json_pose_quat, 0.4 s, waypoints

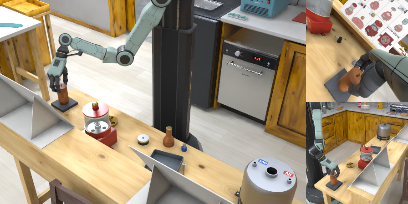R 445 -451 126, 1 0 -100, 100 3 1, 50, tips 20 20 149, 31 90 150, 7 89 150, -13 51 68. Base. Camera 1813 731 1237, -75 -34 -58, -41 91 -1
{"arm": {"position": [0.445, -0.451, 0.126], "rotation": [0.004, 0.698, 0.716, 0.001], "gripper": 0.050, "thumb": [0.020, 0.020, 0.149], "index": [0.031, 0.090, 0.150], "middle": [0.007, 0.089, 0.150], "ring": [-0.013, 0.051, 0.068]}, "base": [0.000, 0.000, 0.000]}

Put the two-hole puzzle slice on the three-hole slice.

{"arm": {"rotation": [0.000, 0.698, 0.716, 0.002], "gripper": 0.053, "thumb": [0.020, 0.019, 0.149], "index": [0.031, 0.091, 0.150], "middle": [0.007, 0.091, 0.151], "ring": [-0.013, 0.050, 0.068]}}
